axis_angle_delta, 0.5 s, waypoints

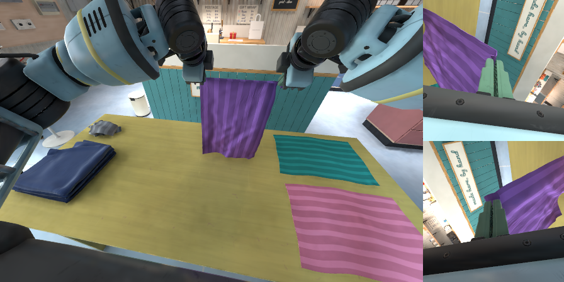R 635 -136 1210, 73 0 -68, -68 0 -73, 2. L 636 112 1209, 73 -1 -68, 68 0 73, 3. Base. Head 9 43. Camera 171 12 1368, 72 11 -68, 15 -99 0

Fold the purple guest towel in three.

right position: -6.3 -0.1 -3.8; rotation: -0.01 1.00 0.02 6.6; gripper: 0.0
left position: -6.2 0.1 -3.8; rotation: 0.01 1.00 -0.02 6.5; gripper: 0.4
base: 0.0 0.0 0.0
